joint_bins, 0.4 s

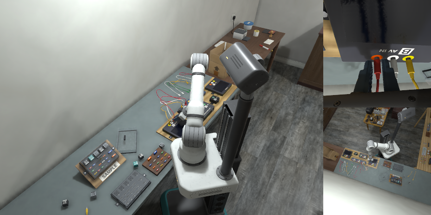R joints 108 49 130 -76 -40 2, 65 -428 63, 54 -35 -76, 55 83 1, 15. Torso joints 598. Base. Camera 314 731 1279, -9 -73 -68, -99 16 -4

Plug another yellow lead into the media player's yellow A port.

131 124 130 123 129 130 57 128 128 128 128
